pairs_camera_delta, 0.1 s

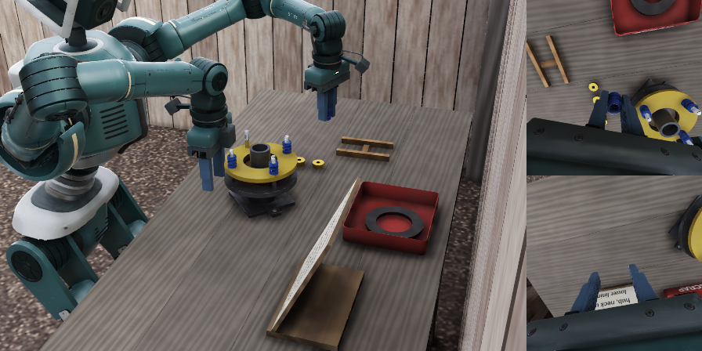R -96 4 1343, 3 86 51, 33 -49 81, 46. L 148 -144 1613, 3 86 51, -67 40 -63, 20. Base. Camera 898, -3 -86 -51

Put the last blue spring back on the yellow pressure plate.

R: position x=+0 y=+0 z=+0 | L: position x=-49 y=-5 z=-3 rotation rx=+0.0 ry=-0.2 rz=+0.2 grip=-20
